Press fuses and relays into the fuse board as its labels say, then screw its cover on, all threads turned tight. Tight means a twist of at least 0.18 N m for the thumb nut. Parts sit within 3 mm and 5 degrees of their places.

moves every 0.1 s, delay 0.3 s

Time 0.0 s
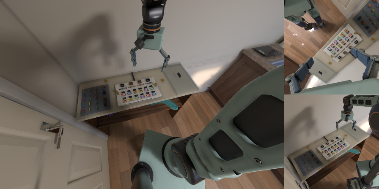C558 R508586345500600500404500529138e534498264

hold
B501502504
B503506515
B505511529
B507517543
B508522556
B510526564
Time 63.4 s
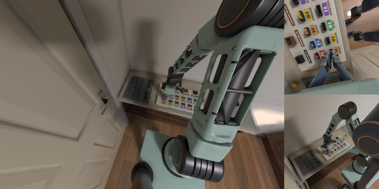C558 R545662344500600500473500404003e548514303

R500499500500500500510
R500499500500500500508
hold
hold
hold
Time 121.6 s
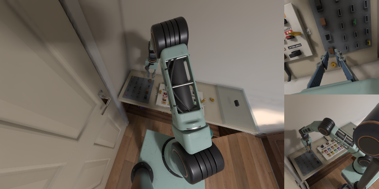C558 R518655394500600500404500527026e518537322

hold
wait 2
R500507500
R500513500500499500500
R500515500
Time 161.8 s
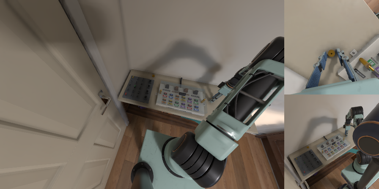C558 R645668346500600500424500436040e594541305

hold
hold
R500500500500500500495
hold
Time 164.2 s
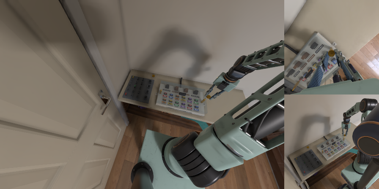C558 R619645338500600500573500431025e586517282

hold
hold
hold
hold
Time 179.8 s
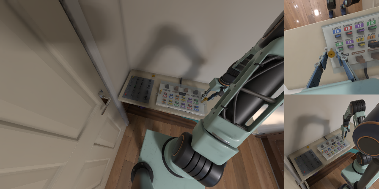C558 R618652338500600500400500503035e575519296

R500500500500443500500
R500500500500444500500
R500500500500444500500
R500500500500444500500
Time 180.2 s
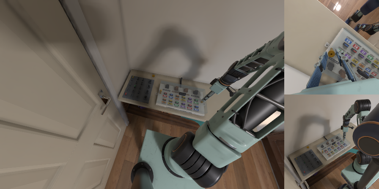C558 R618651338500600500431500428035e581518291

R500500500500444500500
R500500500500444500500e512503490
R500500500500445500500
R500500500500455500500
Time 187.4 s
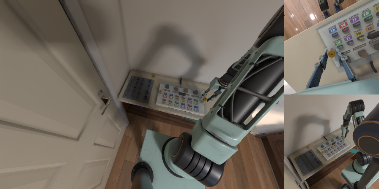C558 R618652338500600500403500525035e574519298

R500500500501445500500
R500500500500444500500
R500500500500444500500
R500500500500443500500e512502490
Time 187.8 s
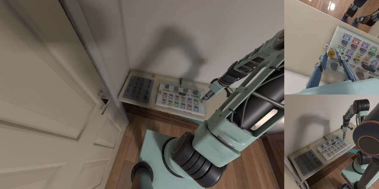C558 R618652338500600500417501444035e580519292

R500500500500443500500
R500500500500444500500
R500500500500444500500
R500500500500447500500
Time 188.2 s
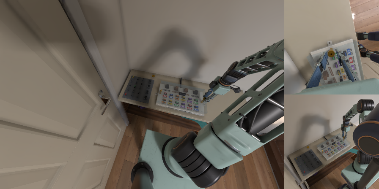C558 R618652338500600500487500401035e585519288

R500500500500455500500
R500500500500465500500
R500500500500478500500
R500500500500489500464
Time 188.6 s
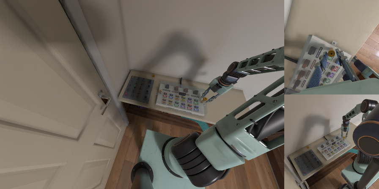C558 R618652338500600500560499420035e591521282

hold
R500500500500499501500
hold
hold
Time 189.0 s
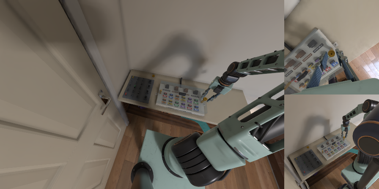C558 R618652338501600500576499435026e593521281

hold
hold
hold
R500500500500513500500
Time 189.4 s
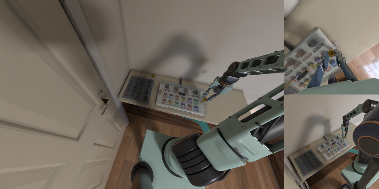C558 R618652338500600500577500436024e593522281

R500500500500529500500
R500501500500543500500
R500501500500553500500
R500501500500557500500
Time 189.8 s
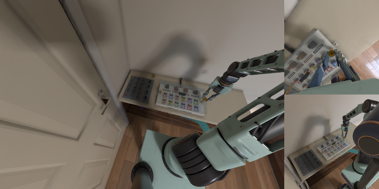C558 R618652338500600500562500421023e592521282

R500501499500559500500
R500501499500559500500
R500501499499558500500
R500501499499558500500
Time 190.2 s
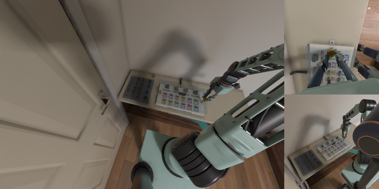C558 R618652339500600500484500401023e586519287

R500501499499559500500
R500501499499559500500
R499501498499558500500e483502516
R499502498499559501500
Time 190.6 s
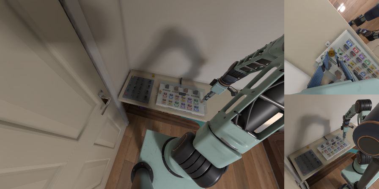C558 R618652339500600501414500449023e580519292

R499502498499558501500
R499502498499559501500
R499502498499559501500
R498502498499557501500
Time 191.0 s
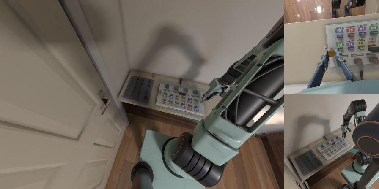C558 R619652339501600501405500532023e573519298

R498502498500559501500
R498502498500558501500
R498502499500558501500
R498502499499557501500
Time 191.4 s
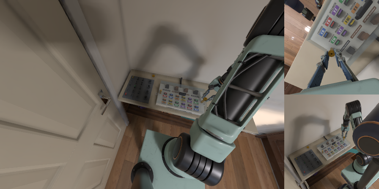C558 R619652339500600500465500594023e567520304

R498502499499557500500e482509517
R498502499499558500500
R498502499500558500500
R498502499500559500500
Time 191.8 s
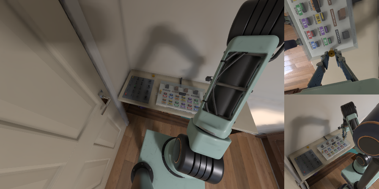C558 R619652339500600500549499587023e560523310

R498502499499557500500
R498502499499553500500
R498502500500545500500
R498502500500538500500
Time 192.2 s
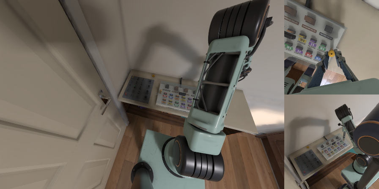C558 R619652338500600500598500518023e554528316

R499502499500531500500e491511510
R499502499499526500500
R499502499499521500500
R499502499500516501500
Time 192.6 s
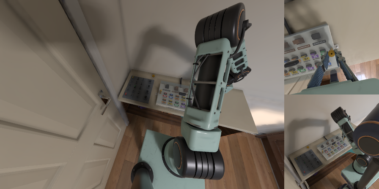C558 R619652339500600501592500461023e549532320

R499502499500511500500
R499502499499507500500
R499502499499505501500
hold
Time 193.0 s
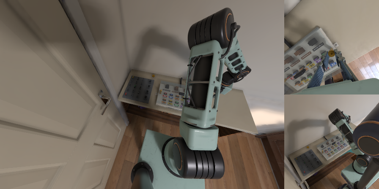C558 R619652338501600500579500438023e547534322

hold
hold
R499502499500506500500
R499502499500512500511
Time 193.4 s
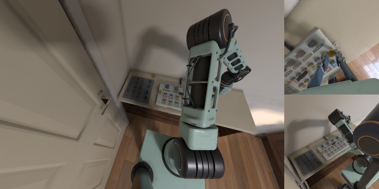C558 R619652339500600500576500435023e547535323

R499502499500509500500
hold
hold
R500500500499498500500
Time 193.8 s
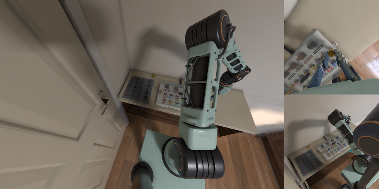C558 R618652338500600500567500426032e546535323

R500500500499489500500
R500500500500478501500
R500500500501466501500
R500500500500459500500
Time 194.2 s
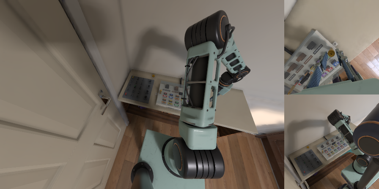C558 R618652338501600499572499430035e546535323

R500500500500463500500
R500500501500471500500
R501500500500482500500
R500500500500490500465
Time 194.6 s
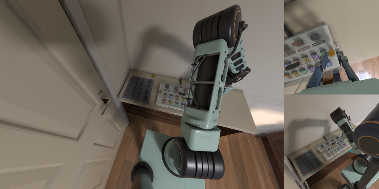C558 R618653338500600500597500477035e551531319

hold
hold
hold
hold
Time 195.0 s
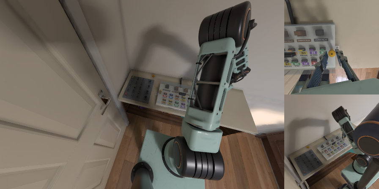C558 R619652338500600500600500495025e552530318

hold
hold
hold
R499500500500510500500
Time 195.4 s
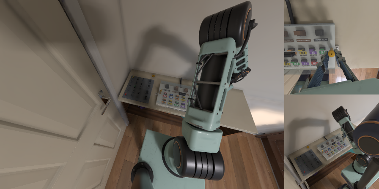C558 R619653338500600500600500495023e552530318

R499500500500519500500
R499500500500520500500
R499500500500517500500
R499500500500514500500
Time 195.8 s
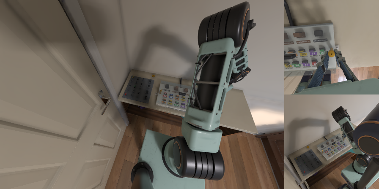C558 R619653338500600500598500482023e551531319

R499500500500511500500e495505504
R499500500500507500500
hold
R499500500500503500500
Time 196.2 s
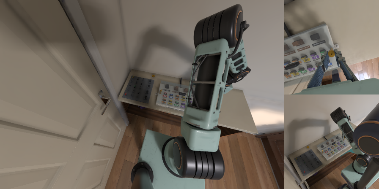C558 R618652338500600500593500464023e549532320

R499500500500503500500
R499500500500503500500
R499500500500503500500
hold
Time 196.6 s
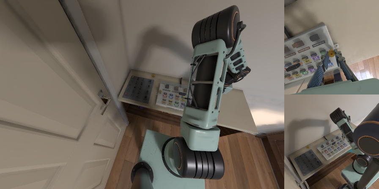C558 R618652338500600500592500461023e549532321

hold
hold
hold
hold
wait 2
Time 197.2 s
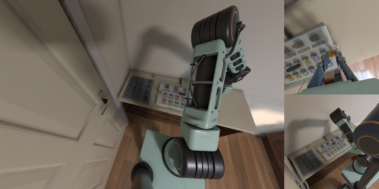C558 R618652338500600500592500460023e549532321

R499500500500502500511
R499501500
hold
hold
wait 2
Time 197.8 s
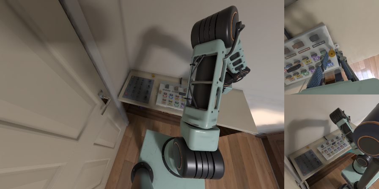C558 R618653338500600500591500459034e549533321

hold
R500494500
R500488500
R500484500500499500500
R498483501500498500500
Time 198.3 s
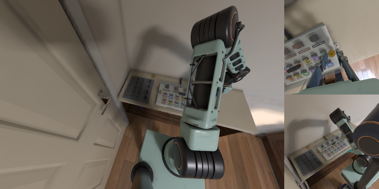C558 R618652338500600500591500459034e548532320

R492488507500491500500
R482495515499482501505
R471500524498470501500
R462500532498460500500
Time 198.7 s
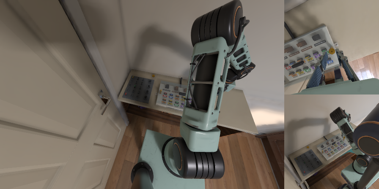C558 R617645340500600500593500464034e546529318

R455500537498454500500
R452500539498451500500
R451500540498450499500
R451500540498450499500
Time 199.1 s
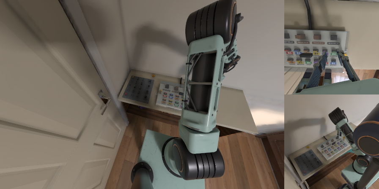C558 R601645352501600497598500519039e539527317

R451500540499449499500
R452501540499450499500e483504502
R451500540499450498500
R451500540500450498500
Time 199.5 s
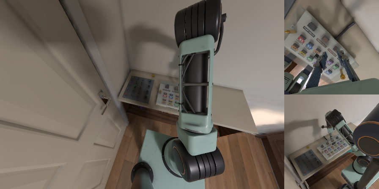C558 R580645370506600496557500582039e531527316

R451500541501449499500
R452500540501449499500
R450501541501448499500
R451502540502449499500
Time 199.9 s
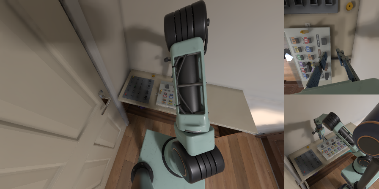C558 R560645387510599501485500599039e525530318

R454510537502452499500
R457520535502456499500
R466532528502465500500
R478537519502476501500
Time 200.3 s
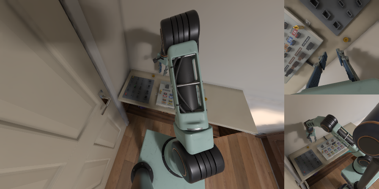C558 R538647404508599510421501562039e524535322

R490531509502488501500
R497521503
R500510500501500500500
hold
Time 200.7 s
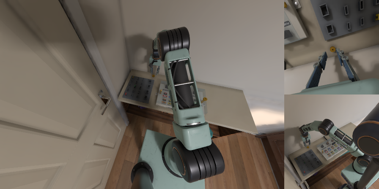C558 R527661413504599514404500527039e524547329

hold
hold
hold
R501505502
R501510503
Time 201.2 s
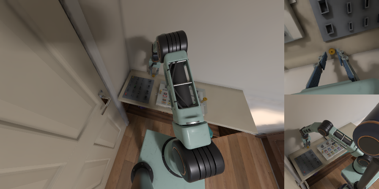C558 R527663413504599514404500527039e524548329

R500512502
R500511501
R500506500
R500503500
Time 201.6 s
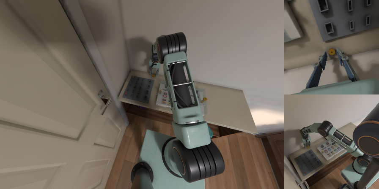C558 R528667414504599514404500527039e524551331

hold
hold
R500500500500500500482
hold
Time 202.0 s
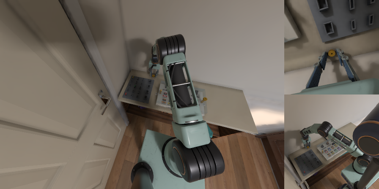C558 R528668414504599514404500527039e524552331

hold
hold
hold
hold
R500500500500500500495
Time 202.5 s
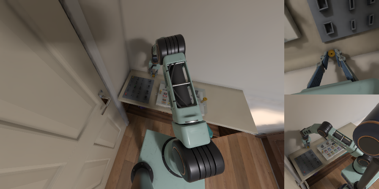C558 R528668414504599514404500527026e524552331

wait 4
R500493500
R501484499500498500500
R501469495500490500500
R502459490500481500500
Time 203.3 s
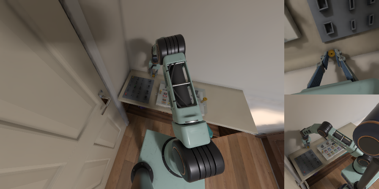C558 R528668414504599514404500527026e524551331

R503455483500469500500
R504460478499458500500
R505472474499450500500
R506485472499447500500e532481486
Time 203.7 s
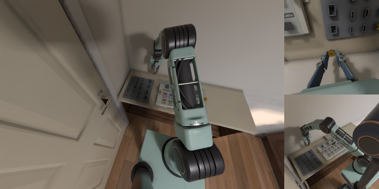C558 R528652410500599516400500499026e530538324

R505495472499448501500e530488489
R505498472499447500500
R506500473500447500500
R505500472500446500500
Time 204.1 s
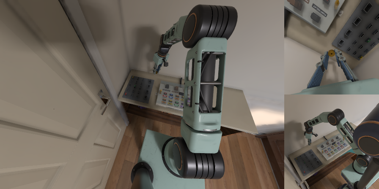C558 R530644398490599511428500430026e543528317

R505500471499446500500
R505500472499447500500
R506500472500447500500
R506500472500448500500
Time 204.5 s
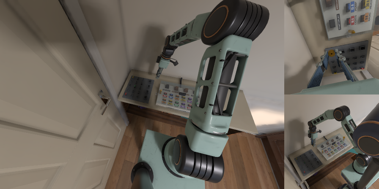C558 R533644386486599500500500400026e554526314

R506500472500447500500
R505500473500448500500
R505500473500448500500
R505500475499453500500
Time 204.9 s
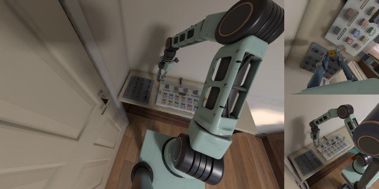C558 R535644374490599490570500429026e561525312

R504503481499464500500
R503507487500475500500
R502508493500486500500
R500507497
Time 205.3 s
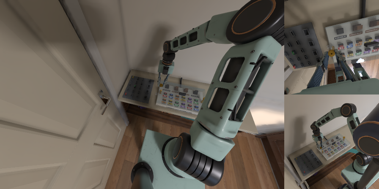C558 R537644363499599485599500489026e564523308

R500505499
R500502500500500500500
hold
hold
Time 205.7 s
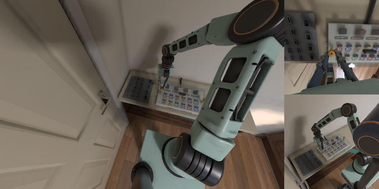C558 R538647361501599485600500502026e565524309

hold
R500502499
R501504498
R501506499
R501507500
R500506500
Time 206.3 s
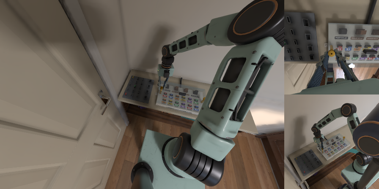C558 R538648361501599485600500502026e565524309

R500505500
R500503500
R500502500
hold
